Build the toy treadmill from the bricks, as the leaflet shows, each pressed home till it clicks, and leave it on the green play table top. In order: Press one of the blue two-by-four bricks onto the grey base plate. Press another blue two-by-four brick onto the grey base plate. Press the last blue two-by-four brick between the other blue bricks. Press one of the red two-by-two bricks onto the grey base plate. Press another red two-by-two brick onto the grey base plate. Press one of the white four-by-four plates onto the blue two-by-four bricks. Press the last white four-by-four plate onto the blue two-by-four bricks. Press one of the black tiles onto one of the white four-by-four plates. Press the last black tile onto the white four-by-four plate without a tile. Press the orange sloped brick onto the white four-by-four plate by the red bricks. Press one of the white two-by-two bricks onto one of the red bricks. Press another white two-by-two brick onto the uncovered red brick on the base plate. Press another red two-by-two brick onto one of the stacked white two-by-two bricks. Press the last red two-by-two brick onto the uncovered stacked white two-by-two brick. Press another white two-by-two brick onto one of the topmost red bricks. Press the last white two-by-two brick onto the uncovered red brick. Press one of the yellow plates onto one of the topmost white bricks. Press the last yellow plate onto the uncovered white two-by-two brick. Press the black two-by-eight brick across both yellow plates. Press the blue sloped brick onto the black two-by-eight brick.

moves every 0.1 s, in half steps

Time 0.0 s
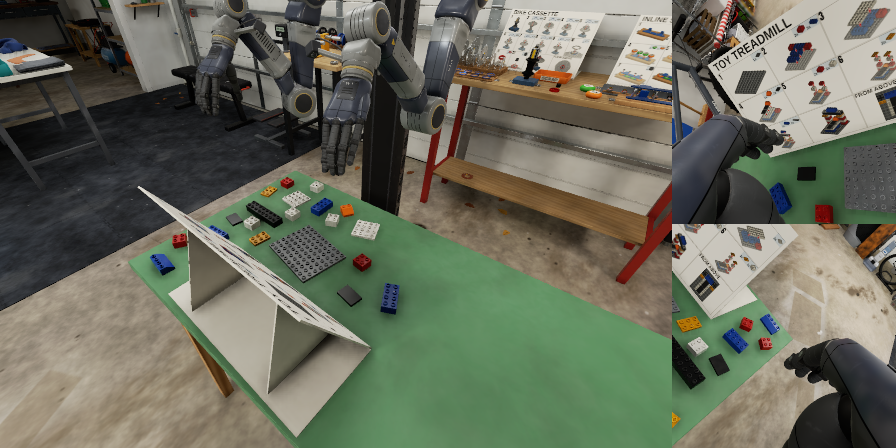C540 R423573467500600500462500407096t515488623i521606624m504606625r487607622l472604602e467585508 L498575395500600500537500593096t515512623i521394624m504394625r487393622l472396602e554578452

R501498502 L503498501
hold
Ri501500500r500489501l500498501 L501500502
Ri502500500m501500500r500458494l502476507
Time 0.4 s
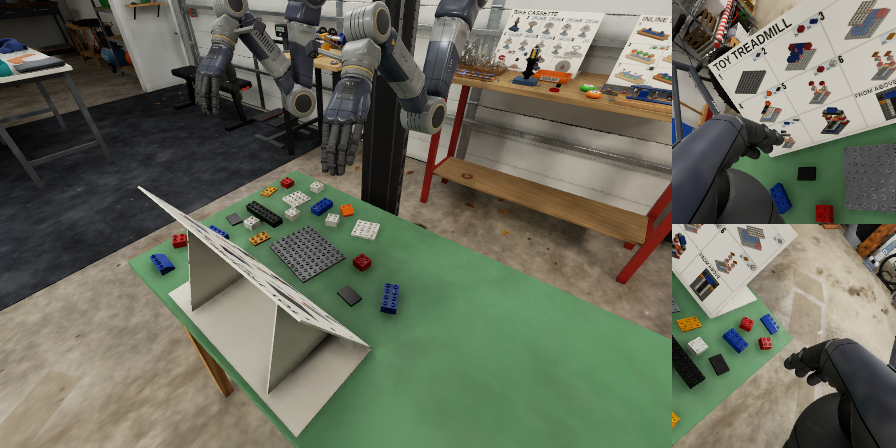C540 R423573467500600500462500407096t515488623i522605624m504606625r487598623l472602604e467585508 L498575395500600500537500593096t515512623i521394624m504394625r487393622l472396602e554577452

Rm502500500r502437467l506446496
Rr503452448l507440467
Ri501500500l505464455
Rl501491467
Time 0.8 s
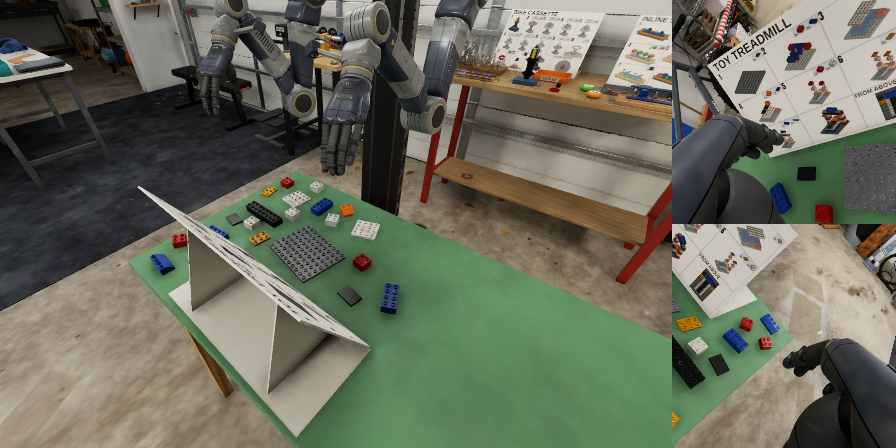C540 R423573467500600500462500407096t515488623i523605624m506606625r490540572l479537569e467585508 L498575395500600500537500593096t515512623i521394624m504394625r487393622l472396602e554578452

Rl500501486
R503500501t500501500i500499500m500499500r500500495l500501495
R516510495500496500500t500509501i500488501m500491500l500501497 L520502506
R536528487500488500500t500512501i500485501m500488500 L545510512
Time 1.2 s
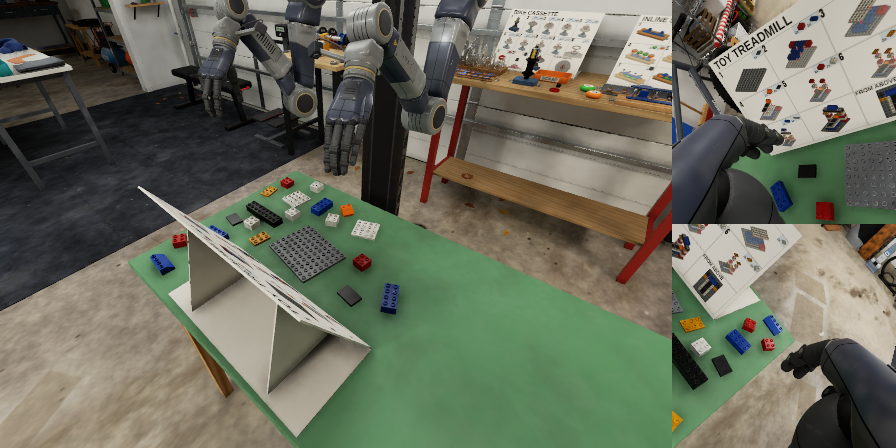C540 R424574466500600500464500407096t515491624i524601625m506603625r490540567l479539560e468585509 L499576395500600500537500593096t515512623i521394624m504394625r487393622l472396602e554578453

R559548477500476500500t500514501i500487500m500488500 L575518519500498500500
R579564467498464501500t500512500i500490500m500488500 L603524525
R587572462498454501500t500506500i500495500m501490500 L617526528500496500500
R590574460500446500500t500505500i500497500m501495500 L619528527500496500500
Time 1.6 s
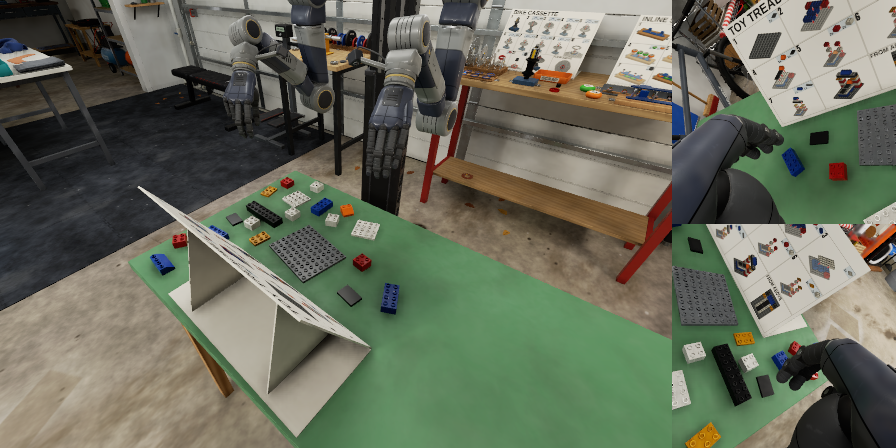C540 R442589458500600500493500400064t515507624i524585625m506586625r490540566l478539560e481587522 L523581401500600500535500594096t515512623i521394624m504394625r487393622l472396602e566584464

R590576460500442500500t500504500i500498500m500499500 L616528527500496500500
R589578461498440501500t500512500i500494500m500496500r500501498l501500498 L614528528500496500500
R588576459497438499500t500503500i500498500m500497500r500501500l501500500 L615528529502496499500
R588576459499438498500t500498500i500501500m500499500r500500501 L615528529502496499500
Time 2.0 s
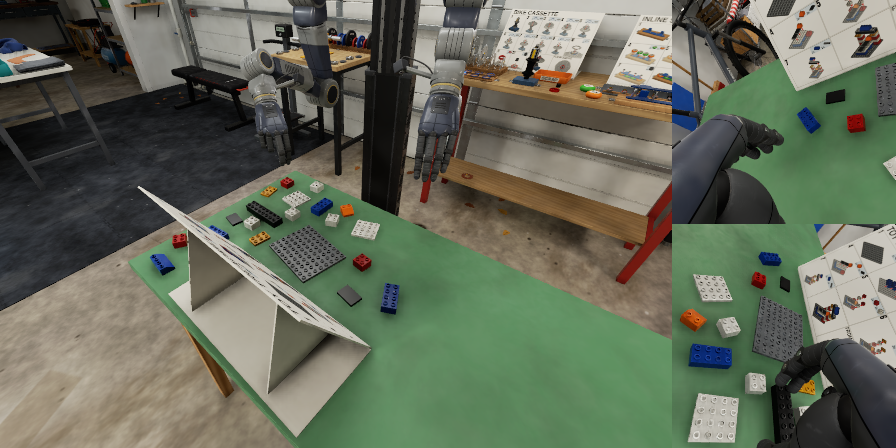C540 R461606449500600501538501408053t515514624i524581625m506583625r490541565l479539559e485586530 L548588407500600500533500594096t515512623i521394624m504394625r487393622l472396602e577587483

R586576460500440500500i500503500 L615528529499494498500
R586576460498444501500 L615528529
R579572465497454499500m500501500 L615530529500496500500
R568564469499464498500 L615530529502496499500
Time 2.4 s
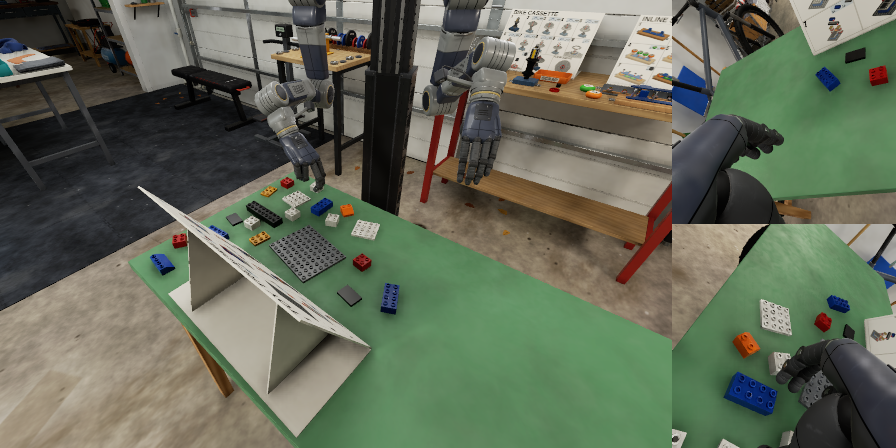C540 R477620442500600501568501426058t515510624i524584625m506584625r490540566l479539560e482586528 L570593412499600500530501595096t515512623i521394624m504394625r487393622l472396602e577584500

R553550476499474498500 L606528526502496499500
R536538482498484501500 L590526524
R520522490498492501500 L571524519
R506508499 L549520514499498498500
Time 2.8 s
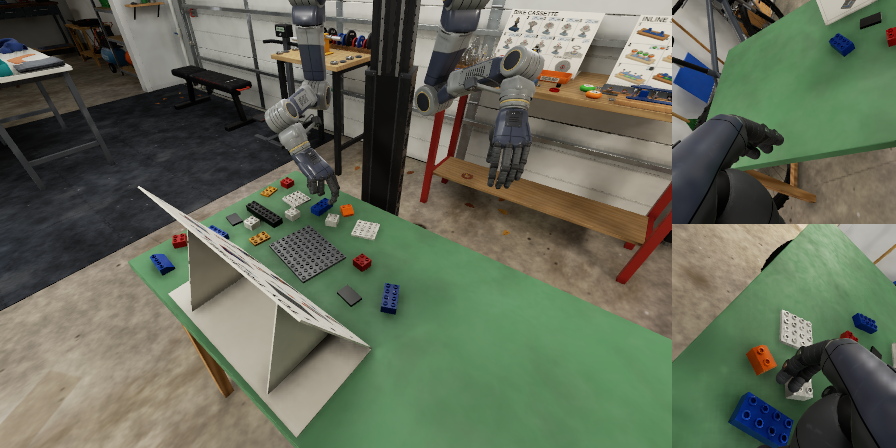C540 R486629438500600501577501437059t515510624i524584625m506584625r490540566l479539560e480587525 L591600417499600500528500596096t515512623i521394624m504394625r487393622l472396602e573584502

L529512508
hold
L502500503
hold
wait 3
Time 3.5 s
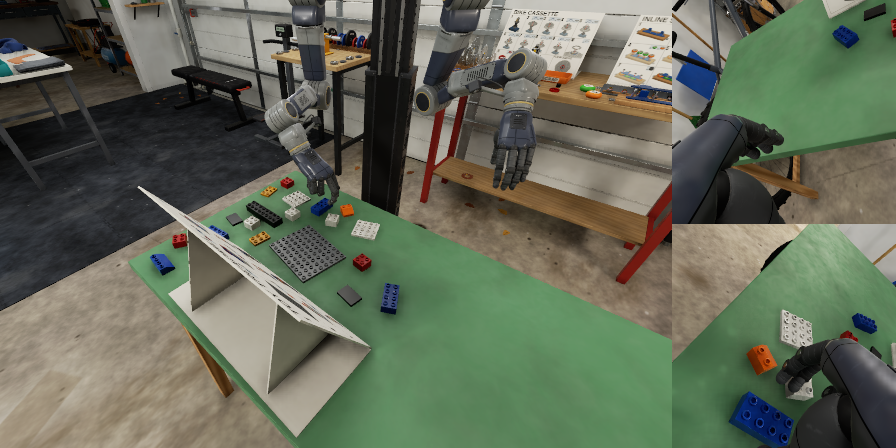C540 R486629438500600500577500436059t515510624i524584625m506584625r490540566l479539560e480587525 L594601417500600500528500596096t515512623i521394624m504394625r487393622l472396602e573584503

R501498502 L499498503
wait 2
R499502503t500501500i500499500m500499500
R498516501t500509500i500491500m500491500
R497530499t500512500i500488500m500488500
R497532499t500511500i500488500m500488500
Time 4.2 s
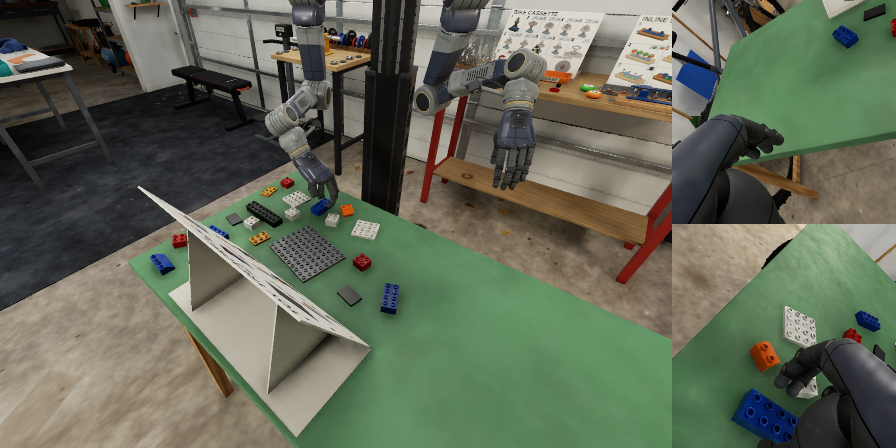C540 R485633438500600500577501437044t515517625i524576625m506576625r490540566l479539560e480587525 L594601418500600500528500596096t515512623i521394624m504394625r487393622l472396602e573584503

R498526501t500510500i500488500m500488500
R499514503t500509500i500495500m500495500
Rt500500499i500495500m500495500
R499502503t501511497i499494498m500494498r500500498l500500499
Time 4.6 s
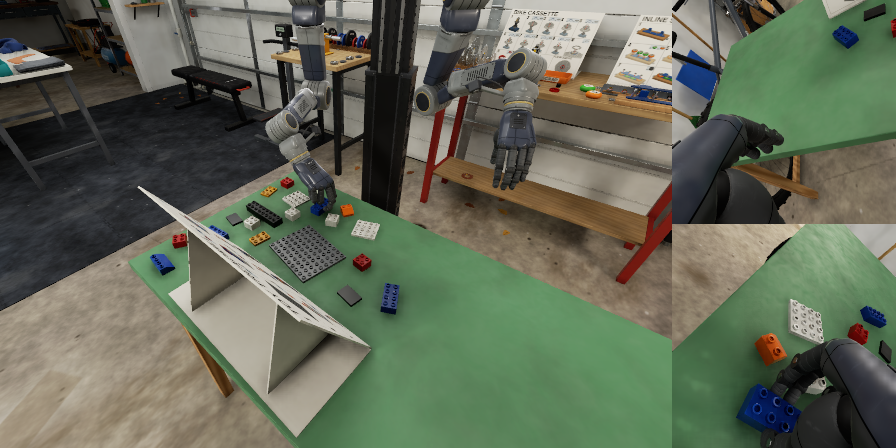C540 R485636438500600500577500436029t515524625i524568626m507568626r490540566l479539560e480587525 L594601418500600500528500596096t515512623i521394624m504394625r487393622l472396602e573584503

R501500502t502524492i498488496m499488495r500500497l500500497
R501492502t504535487i498484495m499485493r500500497
R501480502i498485495r500500497l501500497
R499466503t504534487i498483494m499484493r500500497
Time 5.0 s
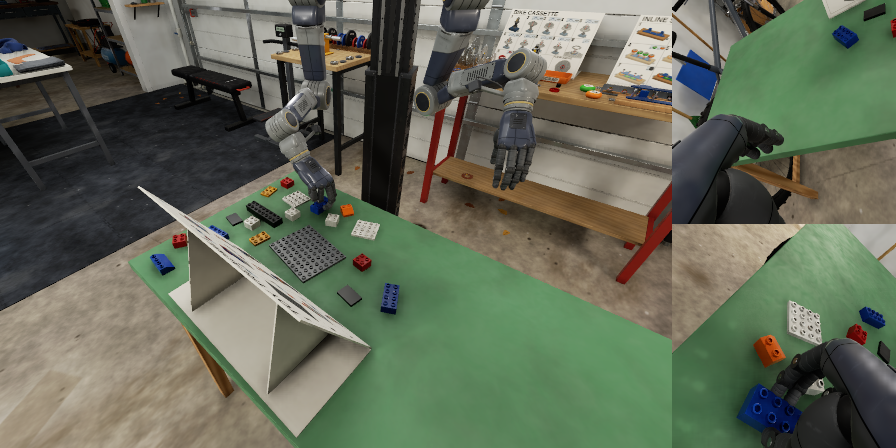C540 R485635438500600500577500436025t515525624i523566625m506566625r490540563l479539557e480587525 L594601417500600500528500596096t515512623i521394624m504394625r487393622l472396602e573584503

R499460503r500500497l500500498
R500472500t503532488r500500497l500500498
Rt503531489i498484495m500485494r500500497l500500498
Rt503529490i499486495m500487494r500501497l500501498
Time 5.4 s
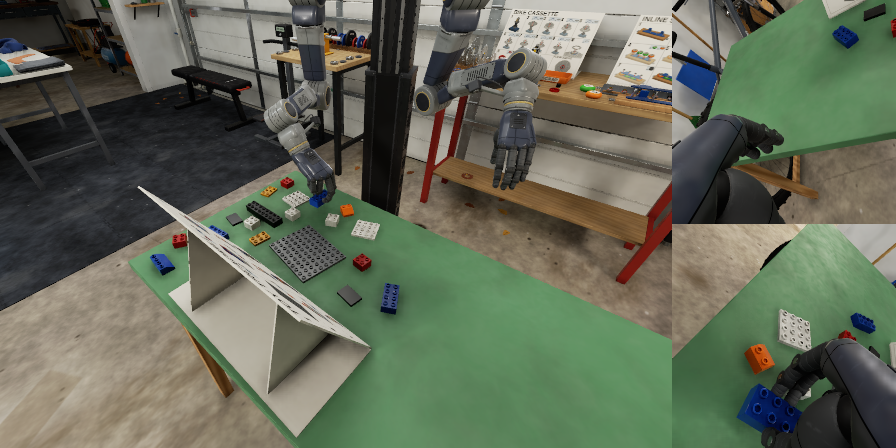C540 R485629437500600500577500436025t515525624i523566625m506566625r491540559l479539554e480587525 L594601418500600500528500596096t515512623i521394624m504394625r487393622l472396602e573584503

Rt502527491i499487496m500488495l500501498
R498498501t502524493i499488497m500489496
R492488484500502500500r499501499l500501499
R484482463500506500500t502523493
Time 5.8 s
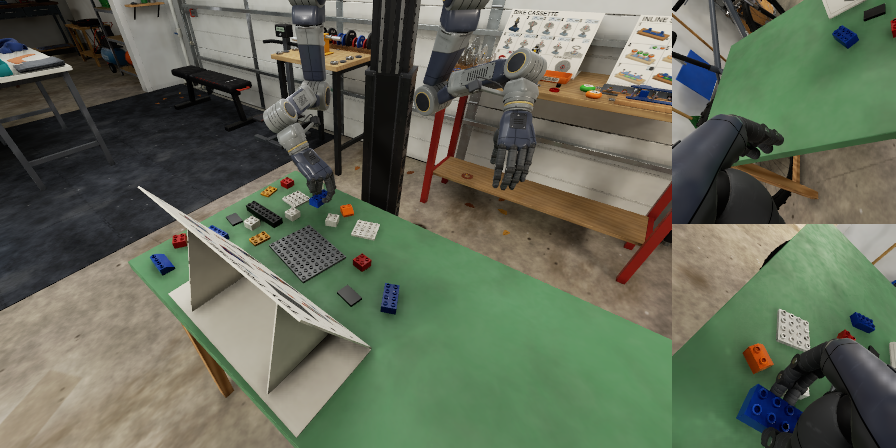C540 R484628436500600500577500436026t515525624i524566625m507566625r490541557l479541552e479587523 L594601418500600500528500596096t515512623i521394624m504394625r487393622l472396602e573584503

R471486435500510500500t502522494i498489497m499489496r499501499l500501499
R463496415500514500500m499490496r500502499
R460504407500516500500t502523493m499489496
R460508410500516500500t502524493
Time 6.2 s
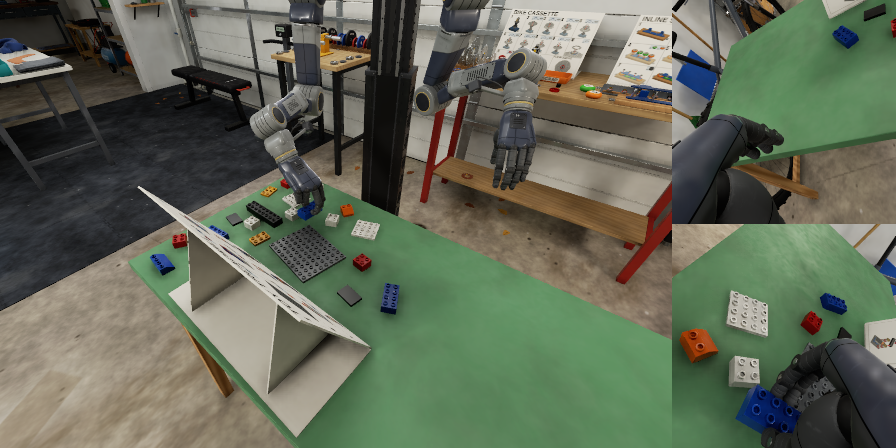C540 R477627419500600501570501429014t515533623i523562624m506562624r490543556l478542551e473586508 L594601417500600500528500596096t515512623i521394624m504394625r487393622l472396602e573584503

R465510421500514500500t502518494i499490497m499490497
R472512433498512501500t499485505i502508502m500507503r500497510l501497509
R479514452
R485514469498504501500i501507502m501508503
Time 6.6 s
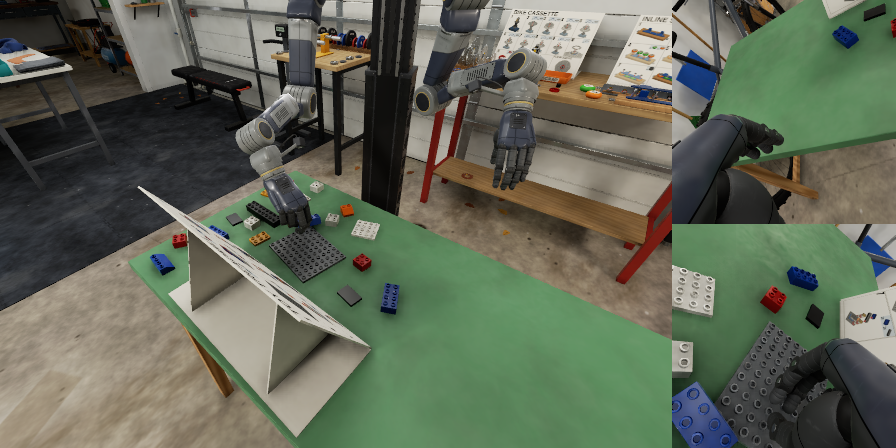C540 R471630404500600502564501423006t516538622i523560624m506559623r490540562l479539556e469582495 L594601417500600500528500596096t515512623i521394624m504394625r487393622l472396602e573584503

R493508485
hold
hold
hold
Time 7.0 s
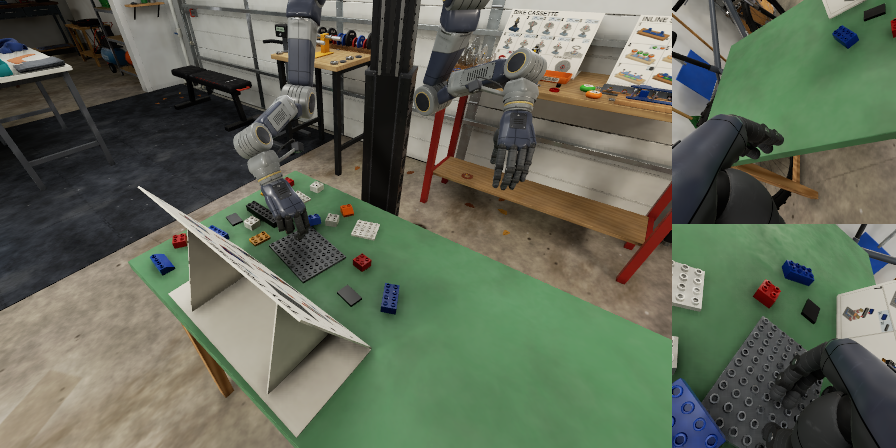C540 R470631401500600501563501423020t516529624i524564625m507564625r490540566l479539560e468581493 L594601418500600500528500596096t515512623i521394624m504394625r487393622l472396602e573584503

R503482517494508494500t499495500i500505500m500505500
R510466534486518490500t499487500i500513500m500513500
R514466557480528487500t500486500i500514500m500514500
R519476575475536483500
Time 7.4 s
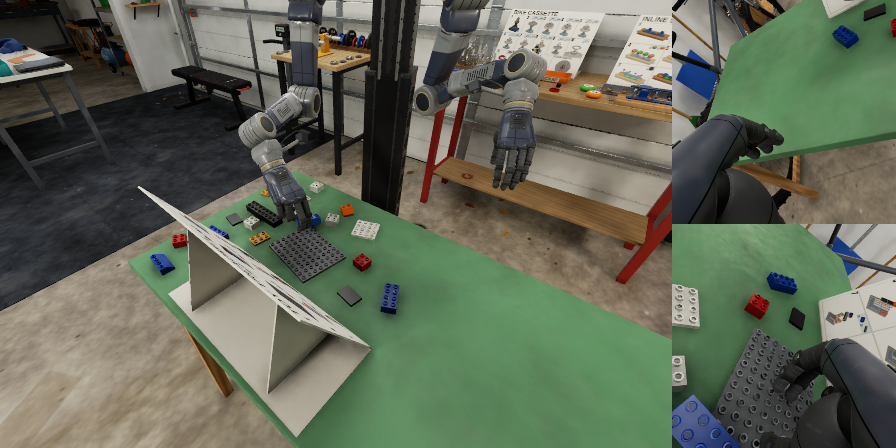C540 R472626408506599492553490416042t515518624i524576625m507575625r490540566l479539560e473585506 L594601417500600500528500596096t515512623i521394624m504394625r487393622l472396602e573584503

R518492578473536484500
R515506566476530489500
R510520543483522492500
R505526523490514495500
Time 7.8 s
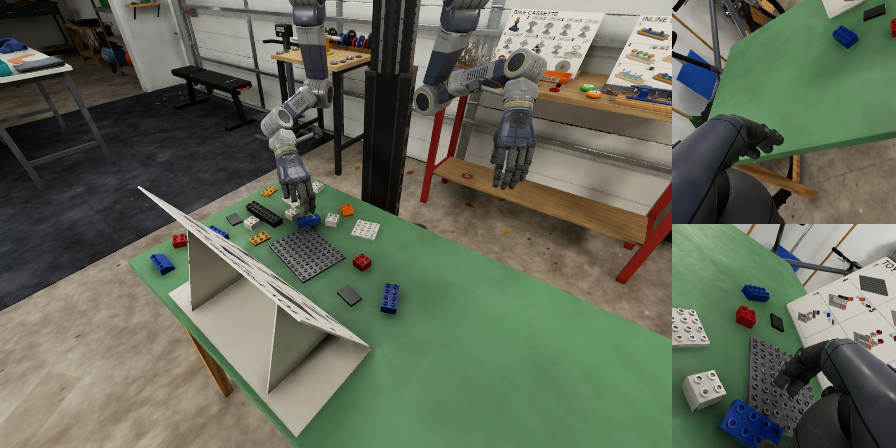C540 R475626420511596473531471410050t515514624i524579625m507579625r490540566l479539560e482586530 L594601418500600500527500596096t515512623i521394624m504394625r487393622l472396602e573584503

R502520511496508498500
hold
hold
R499498503
R501500502
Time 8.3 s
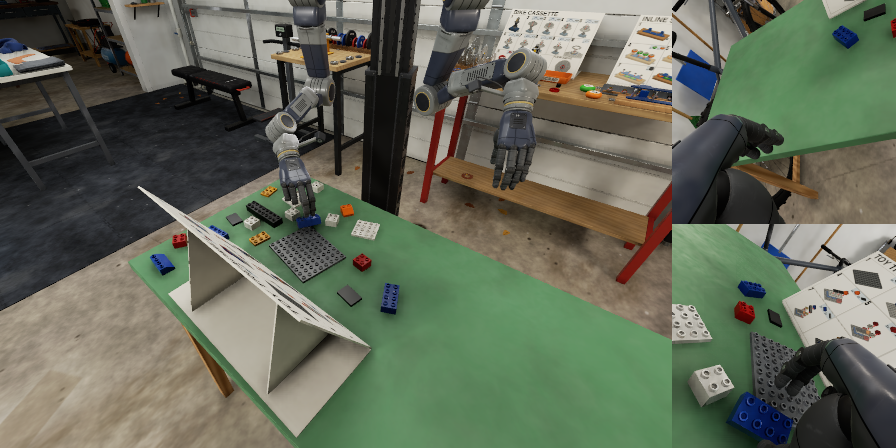C540 R476629422511595471528469409050t515514624i524579625m507579625r490540566l479539560e483586532 L594601417500600500528500596096t515512623i521394624m504394625r487393622l472396602e573584503

R502510499499500503500
R505520497500500504500
R505524497
R503522498
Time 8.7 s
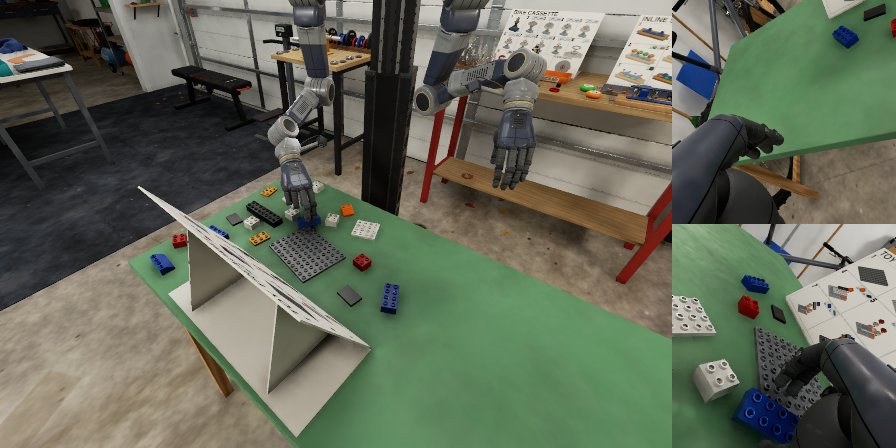C540 R476633421509595471528470409050t515514624i524579625m507579625r490540566l479539560e483586532 L594601418500600500528500596096t515512623i521394624m504394625r487393622l472396602e573584503

R502516499
R500510500498500501500
hold
hold
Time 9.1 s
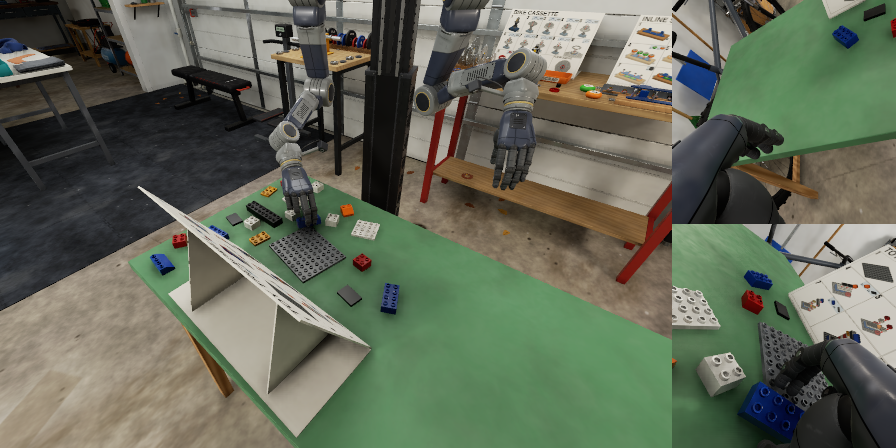C540 R476635420509595471529469409050t515514624i524579625m507579625r490540566l479539560e482586531 L594601418500600500528500596096t515512623i521394624m504394625r487393622l472396602e573584503

hold
Rt500509500i500492500m500492500
Rt500512500i500488500m500488500
Rt500511500i500488500m500488500
Rt500508500i500495500m500495500
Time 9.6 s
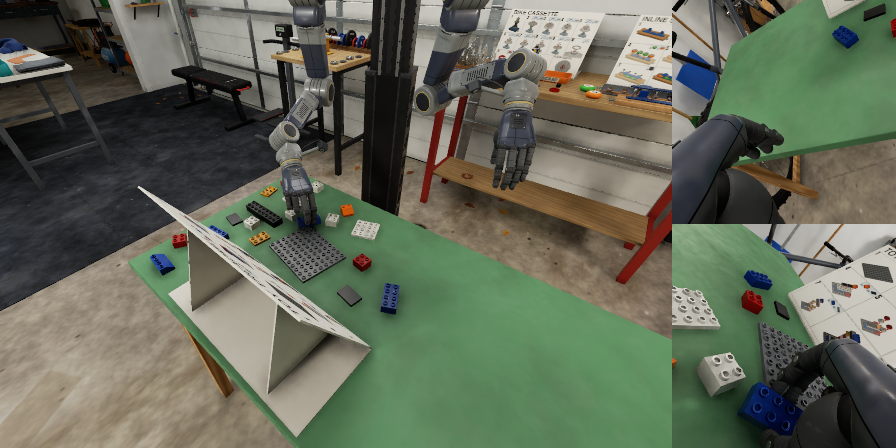C540 R476635420509595471529469409032t515523624i524570625m507570625r490540566l479539560e482586531 L594601418500600500528500596096t515512623i521394624m504394625r487393622l472396602e573584503

Rt500498500i500499500m500499500
Rt501511497i499494498m499494497r500500499l500501499
Rt502524492i498487496m499487495r500500497l500500497
Rt503533487i498484495m499484493l501500497
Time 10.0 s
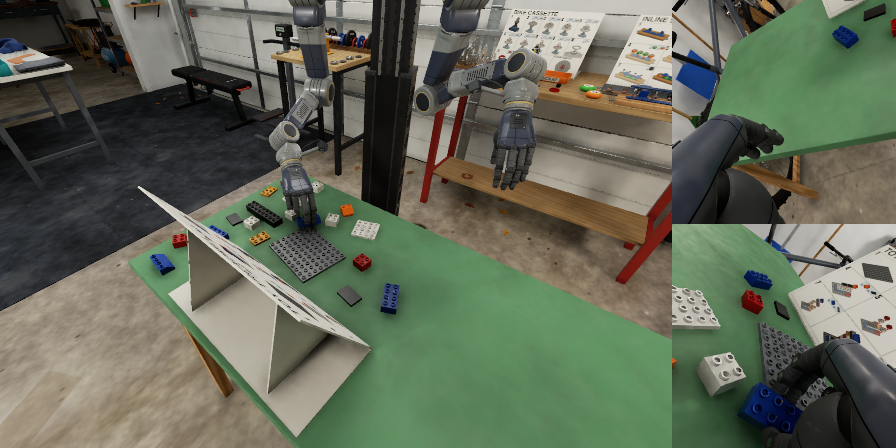C540 R476635420509595471529469409027t515525624i523567625m506567625r490540564l479539558e482586531 L594601418500600500528500596096t515512623i521394624m504394625r487393622l472396602e573584503

Rt503532488i498484495r500500497l501500497
Rt503532488i498482494m499483493r500500497l501501497
R501494502
R501484502r500500497l500500498
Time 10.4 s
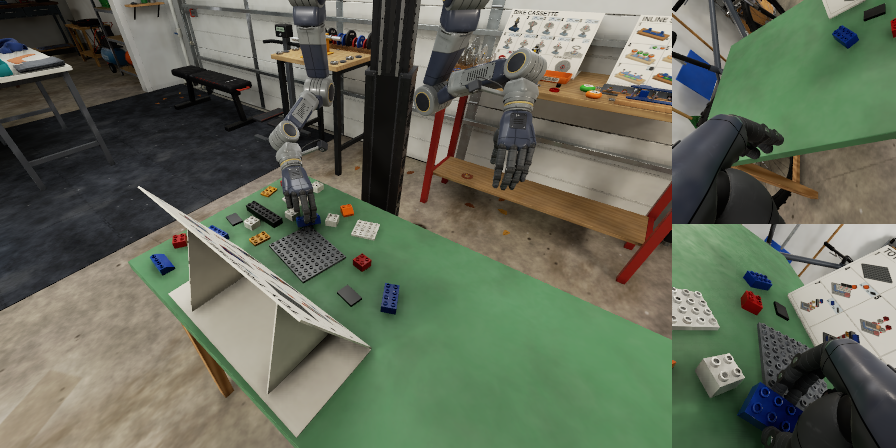C540 R476634420509595471529469409025t515526624i523567625m505566625r490540560l479540554e482586532 L594601418500600500528500596096t515512623i521394624m504394625r487393622l472396602e573584503

R501472502i498483495l500500498
R501462502m500484494r500501497l500500498
R499466503t503531488i498484495m500485494l500501498
R499482503t502530489
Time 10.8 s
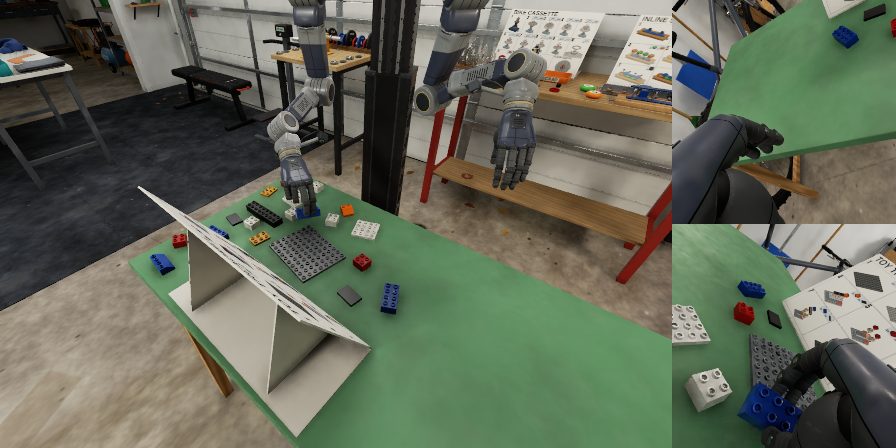C540 R476628420509595471529469409026t515526624i523567625m506567625r490541557l479540552e483586532 L594601418500600500528500596096t515512623i521394624m504394625r487393622l472396602e573584503

Rt502529489i498485495r500501499l500501499
Rt502528490m500486494l500501499
Rr499501499
R499494491504494502500t502527491i499486496m499486495r499501499
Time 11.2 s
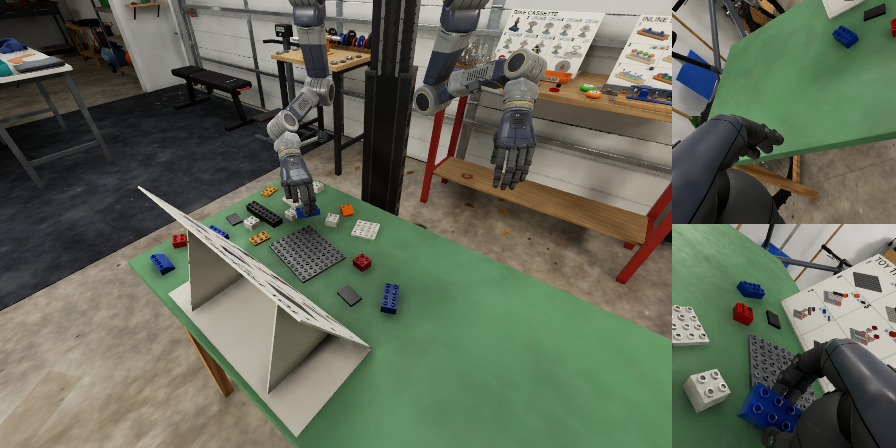C540 R476628420509595471529470409026t515526624i523567625m507567625r490542556l478541551e483586532 L594601418500600500528500596096t515512623i521394624m504394625r487393622l472396602e573584503

R494484475512486504500
R487486456520478506500
R480500442528468511500
R481510439530464514500t502526492r500501500
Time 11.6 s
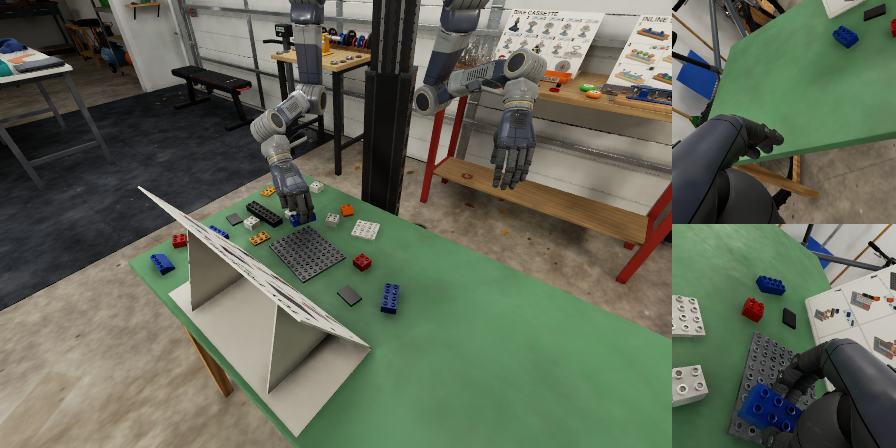C540 R474627412507599486545484412026t515526624i524567625m506567625r490542556l478541551e476587514 L594601418500600500528500596096t515512623i521394624m504394625r487393622l472396602e573584503

R482514445527466514500t502525492m500487495
R485516457520474513500i498487496
R491516470514482510500
R494514483508490505500
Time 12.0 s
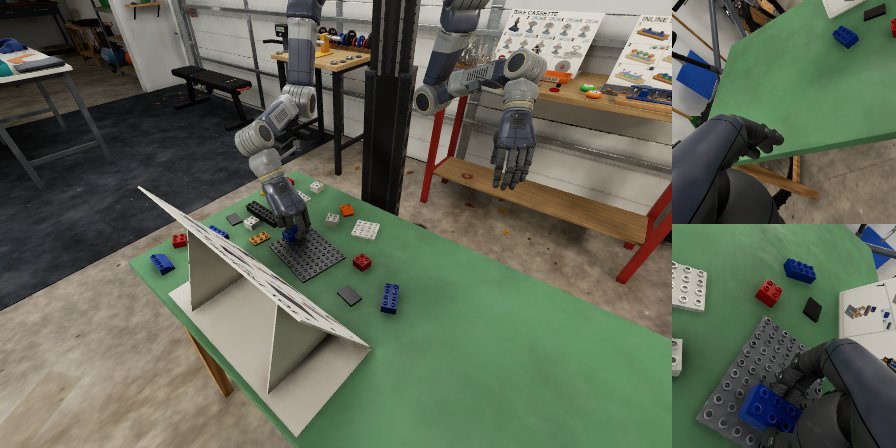C540 R470631402499600505563504423026t515525624i524566625m506566625r490543556l478542551e469581494 L594601417500600500528500596096t515512623i521394624m504394625r487393622l472396602e573584503

hold
R500500500498500501500
hold
hold
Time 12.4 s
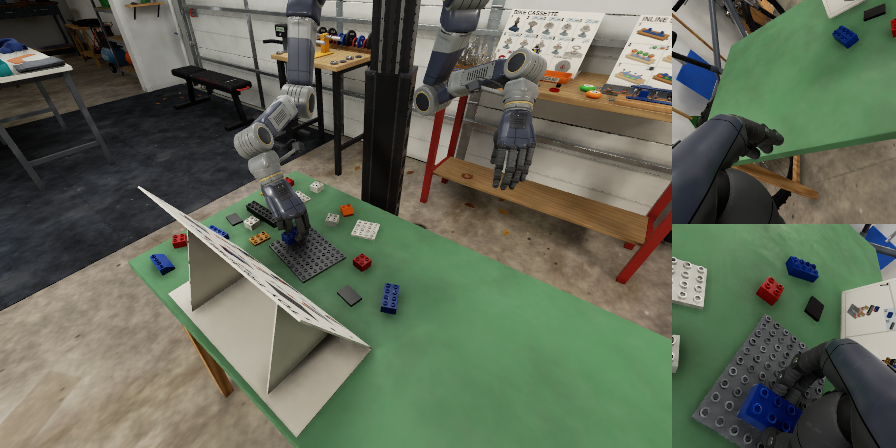C540 R470631401498600504564505423026t515525624i524566625m506566625r490543556l478542551e468581492 L594601418500600500528500596096t515512623i521394624m504394625r487393622l472396602e573584503

R499506503500504500500
R500512504501506502500
R502512503
R501508502
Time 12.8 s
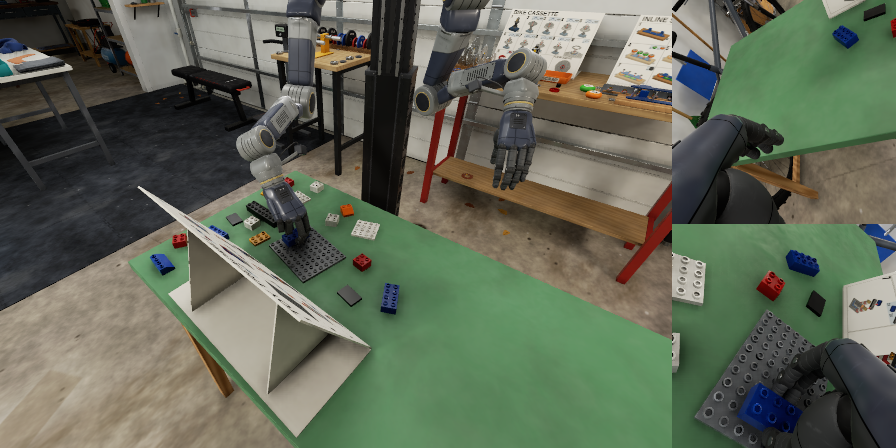C540 R470634402497600505562506421026t515525624i524566625m506566625r490543556l478542551e469581492 L594601418500600500528500596096t515512623i521394624m504394625r487393622l472396602e573584503

hold
hold
R499504503t503530489i498485495m499485494
R500508504t503532488i498484495m499484493
R500512504t503533487
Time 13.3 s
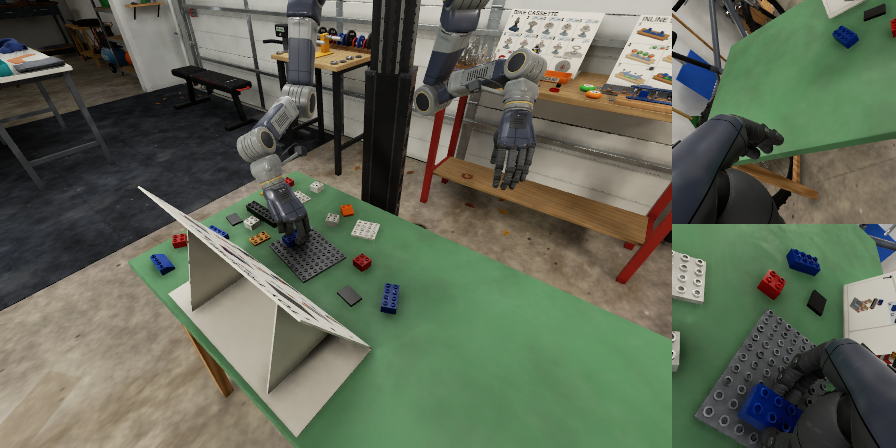C540 R470634402497600505562505421026t515526624i523566625m506566625r490543556l478542551e469581493 L594601418500600500528500596096t515512623i521394624m504394625r487393622l472396602e573584503

R500516507i498483494
R501522509501500502500
R502526511
R500530512506500501500
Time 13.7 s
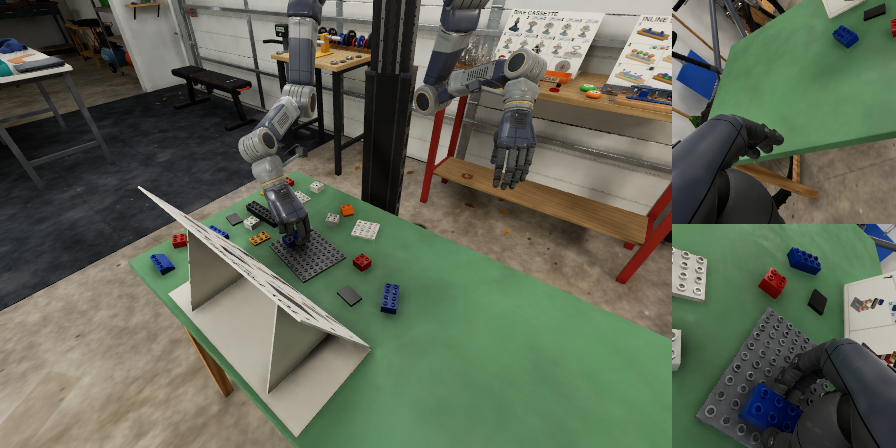C540 R470635402497600504561505421025t514526624i523566625m506566625r490543556l478542551e469581493 L594601418500600500528500596096t515512623i521394624m504394625r487393622l472396602e573584503

R500532514
hold
R500532514
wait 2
R500514507502498499500t502517495i499492498m500492497
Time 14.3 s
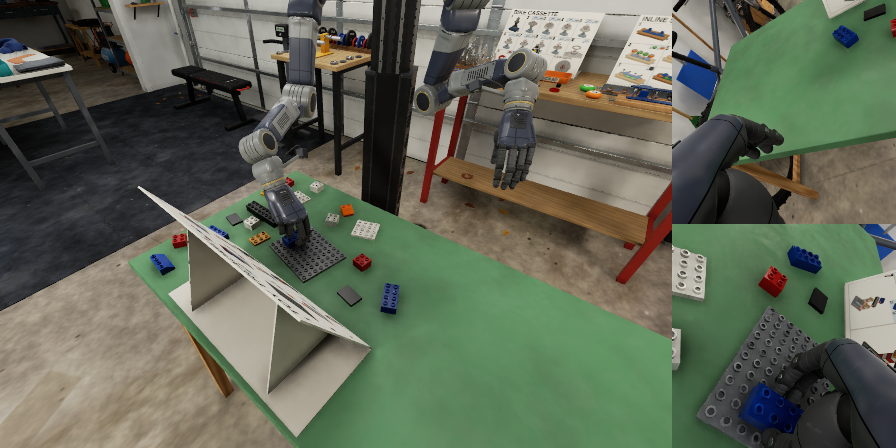C540 R470636402496600504561505421025t514525624i523566625m506566624r490543556l478542551e469581493 L594601418500600500528500596096t515512623i521394624m504394625r487393622l472396602e573584503

R499502503t500501500i500500501m500499500
R498500501502500499500t500499500i500501500m500501500
R499496503t500498500i500502500m500502500
R500478504t500497500i500504500m500504500
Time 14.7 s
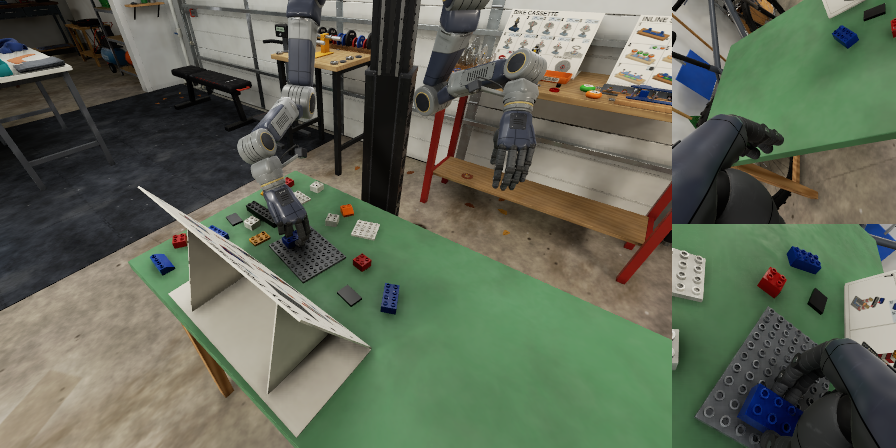C540 R470635401497600505561505421030t514522624i523568625m506568625r490543556l478542551e469581493 L594601417500600500528500596096t515512623i521394624m504394625r487393622l472396602e573584503

R500454504t500495500i500507500m500507500r500499502l500499501
R501432502r500500504l501497503
R500426500r500499503l501498505
R498452501r500498506
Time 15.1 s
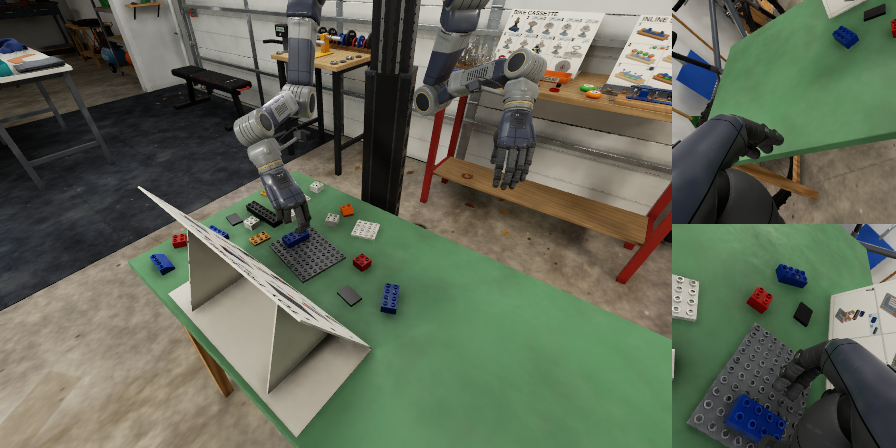C540 R470624402497600504561505421041t514518624i523574625m506574625r490542559l479539553e468581492 L594601418500600500528500596096t515512623i521394624m504394625r487393622l472396602e573584503

R499484503i500501500l500500502
Rm500501500r500499505l500500502
Rr500500502
Rr500500502l500500502 B500501499
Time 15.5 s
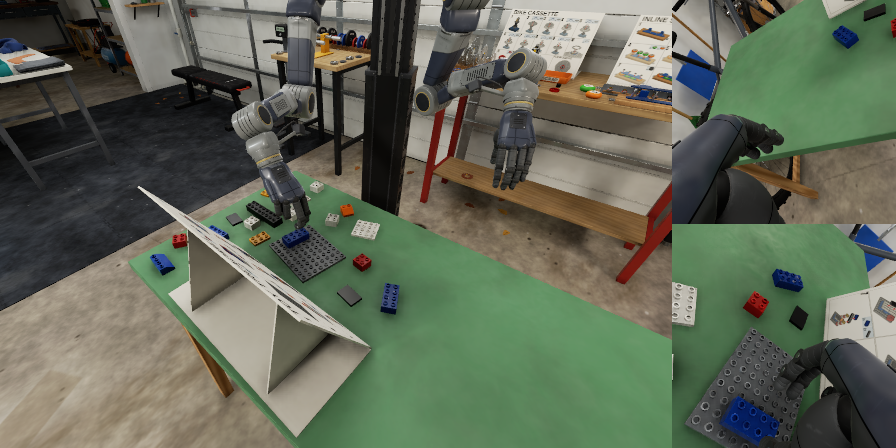C540 R470620402497600505561506421043t514518624i524575625m506575625r490540565l478539557e468581492 L594601418500600500528500596096t515512623i521394624m504394625r487393622l472396602e573584503

B504507492
Rl501500502 B511518479
B519530465
B525540454
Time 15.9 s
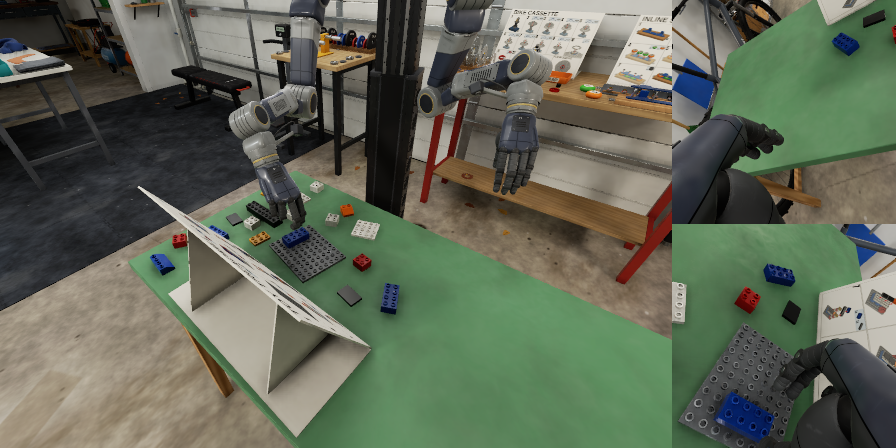C540 R467620400498600504557505418043t514517624i524575625m506576625r490540566l479539559e471580489 L592600409500600499533501594096t515512623i521394624m504394625r487393622l472396602e577584494

B530547446
B532550442
B531548443
B528543448
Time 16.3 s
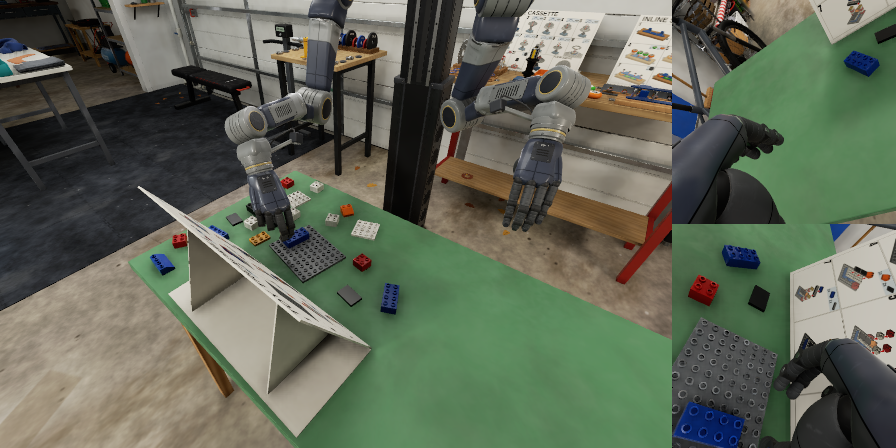C540 R463621391498600505542506409043t514517624i524575625m506576625r490540566l479539559e481580479 L587601378500600500549500587096t515512623i521394624m504394625r487393622l472396602e585584466

R497498506499500499500 B523536457
B516526470
B508513485
hold
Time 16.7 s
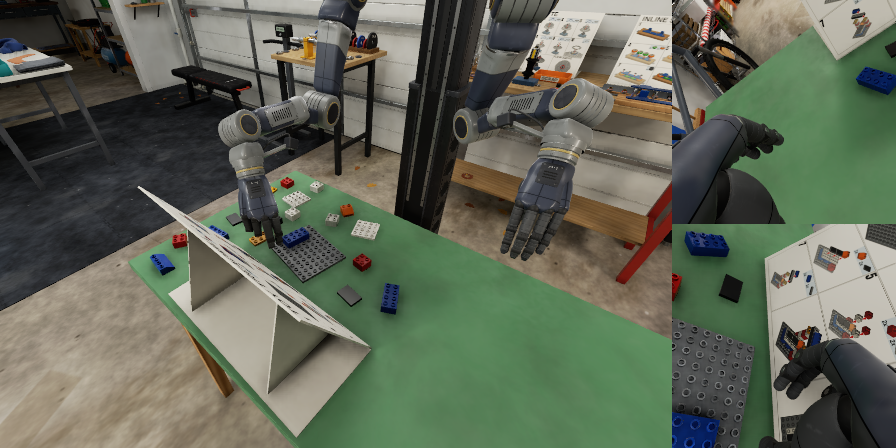C540 R459621387499600505533505406043t514517624i524575625m506576625r490540566l479539559e486581474 L581601362500600500557500582096t515512623i521394624m504394625r487393622l472396602e588584451

hold
hold
hold
hold
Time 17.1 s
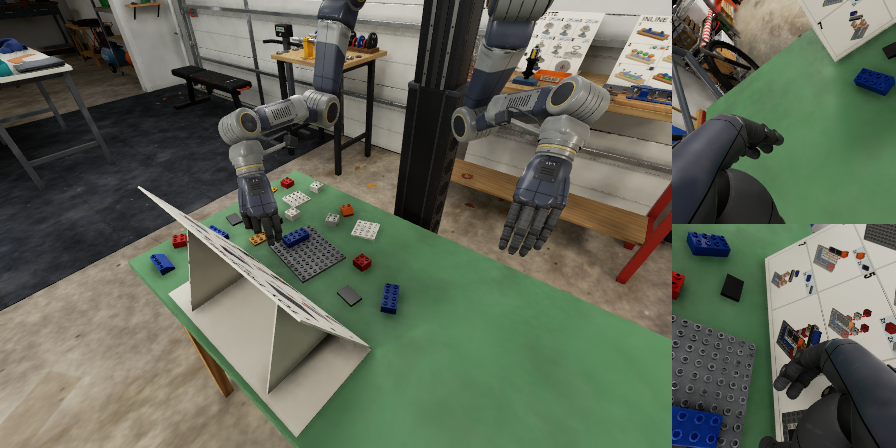C540 R458620388499600505533505406043t514517624i524575625m506576625r490540566l479539559e485581474 L581601364500600500557500582096t515512623i521394624m504394625r487393622l472396602e588584451

hold
hold
hold
hold
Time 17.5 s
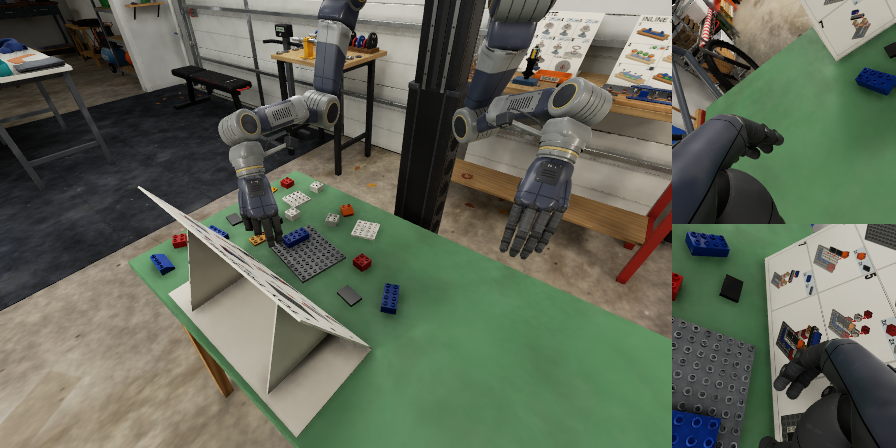C540 R458620387499600505533505406043t514517624i524575625m506576625r490540566l479539559e485581473 L581601363500600500557500582096t515512623i521394624m504394625r487393622l472396602e588584451

R496500505500502500500t501499500i500502500m500502500
R480502518500508500500t501492500i500509500m500508500
R458502535498520499500
R437500557497536500500
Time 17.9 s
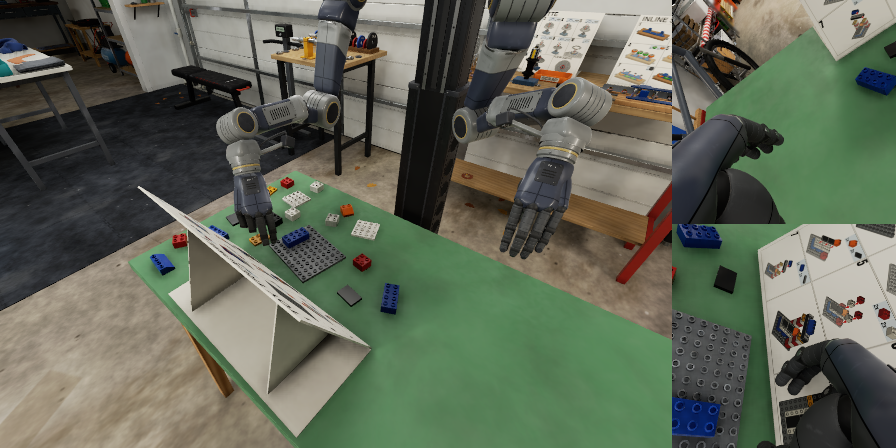C540 R454621391500600505526505404056t515512624i524583625m506582625r490540566l479539559e486581476 L581601363500600500557500582096t515512623i521394624m504394625r487393622l472396602e588584451

R423496572497550500500
R417494569497558500500
R412494557497562500500
R406502542499562502500
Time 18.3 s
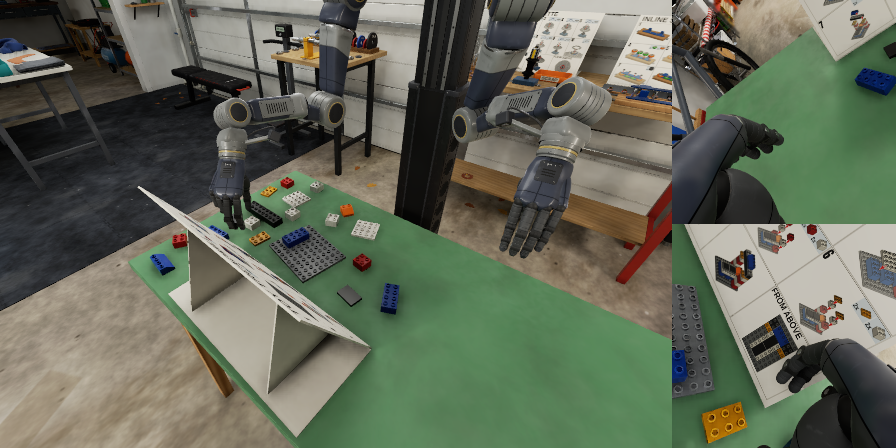C540 R438620404501600502490502400059t515510624i524584625m506583625r490540566l479539559e490584483 L581601363500600500557500582096t515512623i521394624m504394625r487393622l472396602e588584451

R405512528497560503500
R416526511497550503500
R435538501499538502500
R460540498499526502500
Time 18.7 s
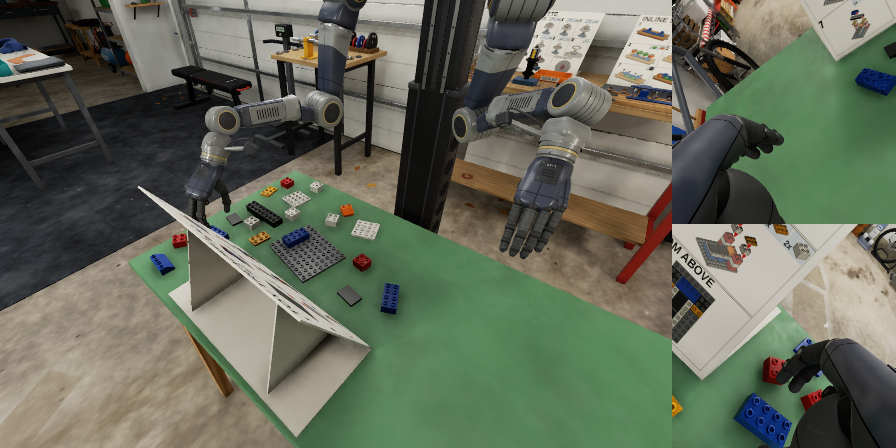C540 R417625408501600500449501414059t515510624i524584625m506583625r490540566l479539559e487583481 L581601363500600500557500582096t515512623i521394624m504394625r487393622l472396602e588584451

R484536497500516503500
R497522497
hold
R502498501499500502500
